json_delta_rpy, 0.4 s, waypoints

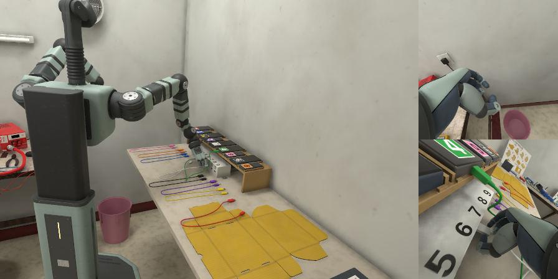R 314 -516 21, 11 -26 -96, -92 -40 0, 12, tips 14 23 90, 14 56 91, 6 37 62, -8 34 55. L 596 134 201, 41 -29 -87, -57 -82 0, 11, tips 15 -23 90, 14 -56 91, 6 -36 62, -8 -34 55. Base. Camera -1002 -581 647, 94 4 -33, 7 -99 8

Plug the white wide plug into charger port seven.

{"right": {"position": {"x": -4.2, "y": 7.2, "z": 0.9}, "rotation": {"roll": -8.2, "pitch": -3.6, "yaw": 3.6}, "thumb": {"thumb_x": -0.1, "thumb_y": 0.3, "thumb_z": 0.0}, "index": {"index_x": -0.1, "index_y": -0.3, "index_z": -0.2}, "middle": {"middle_x": 0.0, "middle_y": -0.7, "middle_z": -0.3}, "ring": {"ring_x": 0.0, "ring_y": -0.4, "ring_z": -0.7}}, "left": {"position": {"x": 0.1, "y": 0.1, "z": -0.2}, "rotation": {"roll": -0.1, "pitch": 0.0, "yaw": 0.0}, "grip": 0.14, "thumb": {"thumb_x": 0.1, "thumb_y": 0.8, "thumb_z": 0.0}, "index": {"index_x": 0.0, "index_y": 0.6, "index_z": -0.1}, "middle": {"middle_x": 0.0, "middle_y": -0.1, "middle_z": -0.2}, "ring": {"ring_x": 0.0, "ring_y": 0.4, "ring_z": -0.2}}, "base": {"forward": 0.1, "left": -0.2, "turn_left": 0.0}}
